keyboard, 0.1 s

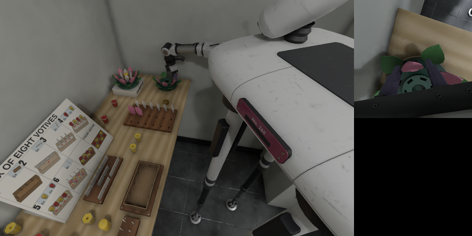R -19 713 1056, 19 98 7, 33 1 -94, 51. Base. Camera 768, 0 74 67, 100 0 0

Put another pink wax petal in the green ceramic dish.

> r2 z3
